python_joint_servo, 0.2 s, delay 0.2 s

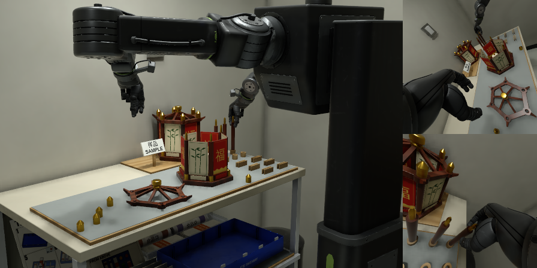R joints 80 31 -111 47 79 -32 48, 714 -295 138, 3 13 -99, 97 -26 0, 15, tips 13 20 104, 13 59 105, 5 36 62, -8 33 55, -18 32 50. L joints 117 81 -123 122 91 -45 -2, 450 275 285, 0 0 -100, -76 65 0, 43, tips 12 -11 104, 20 -67 105, 6 -67 105, -8 -34 55, -18 -33 50. Torso joints 823. Base. Camera -704 883 507, 79 -57 -22, -58 -81 0
right.servo_j([1.402, 0.545, -1.929, 0.819, 1.377, -0.552, 0.839])
right.gripper.move(0.015)
right.move_thumb(0.013, 0.020, 0.104)
right.move_index(0.013, 0.059, 0.105)
right.move_middle(0.005, 0.036, 0.062)
right.move_ring(-0.008, 0.033, 0.055)
right.move_little(-0.018, 0.032, 0.050)
left.servo_j([2.045, 1.419, -2.155, 2.133, 1.585, -0.785, -0.027])
left.gripper.move(0.043)
left.move_thumb(0.012, -0.011, 0.104)
left.move_index(0.020, -0.067, 0.105)
left.move_middle(0.006, -0.067, 0.105)
left.move_ring(-0.008, -0.034, 0.055)
left.move_little(-0.018, -0.033, 0.050)
torso.move(0.823)
base.move(0.000, 0.000, 0.000)

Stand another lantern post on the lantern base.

right.servo_j([1.403, 0.545, -1.928, 0.820, 1.376, -0.552, 0.840])
right.gripper.move(0.009)
right.move_thumb(0.013, 0.024, 0.104)
right.move_index(0.013, 0.055, 0.105)
right.move_little(-0.018, 0.033, 0.050)
left.move_thumb(0.013, -0.012, 0.104)
